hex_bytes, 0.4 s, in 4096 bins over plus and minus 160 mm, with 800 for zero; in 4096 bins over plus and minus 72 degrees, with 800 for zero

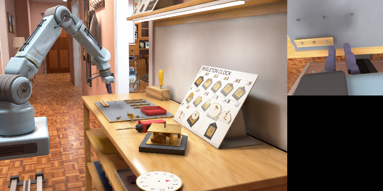R -193 281 1626, 18 98 9, 43 0 -90, 18. Base. Camera 387, 0 19 98, 100 0 0

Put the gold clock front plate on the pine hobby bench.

805D987258359826C8C0D800800800
